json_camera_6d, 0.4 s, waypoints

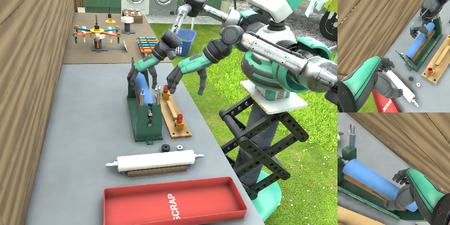R -105 -108 1101, -8 83 55, -97 6 -23, 70, tips 15 4 125, 21 89 125, 4 89 125, -13 90 122, -28 92 108. L 58 -74 852, -8 83 55, 98 17 -10, 70, tips 15 -4 124, 21 -89 125, 4 -90 125, -12 -90 121, -28 -91 109. Base. Camera 664, 8 -83 -55
{"right": {"position": [-0.105, -0.108, 1.101], "rotation": [0.223, 0.551, -0.804, -0.972, 0.058, -0.230], "gripper": 0.070, "thumb": [0.015, 0.004, 0.125], "index": [0.021, 0.089, 0.125], "middle": [0.004, 0.089, 0.125], "ring": [-0.013, 0.090, 0.122], "little": [-0.028, 0.092, 0.108]}, "left": {"position": [0.058, -0.074, 0.852], "rotation": [0.178, -0.532, 0.828, 0.980, 0.168, -0.103], "gripper": 0.070, "thumb": [0.015, -0.004, 0.124], "index": [0.021, -0.089, 0.125], "middle": [0.004, -0.090, 0.125], "ring": [-0.012, -0.090, 0.121], "little": [-0.028, -0.091, 0.109]}, "base": [0.000, 0.000, 0.000]}

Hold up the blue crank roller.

{"right": {"position": [-0.107, -0.094, 1.110], "rotation": [0.222, 0.551, -0.804, -0.972, 0.057, -0.229], "gripper": 0.070, "thumb": [0.015, 0.004, 0.125], "index": [0.021, 0.089, 0.125], "middle": [0.004, 0.089, 0.125], "ring": [-0.013, 0.090, 0.122], "little": [-0.028, 0.092, 0.108]}, "left": {"position": [0.059, -0.074, 0.852], "rotation": [0.178, -0.532, 0.828, 0.980, 0.168, -0.103], "gripper": 0.070, "thumb": [0.015, -0.004, 0.124], "index": [0.021, -0.090, 0.125], "middle": [0.004, -0.090, 0.125], "ring": [-0.013, -0.090, 0.121], "little": [-0.027, -0.091, 0.109]}, "base": [0.000, 0.000, 0.000]}
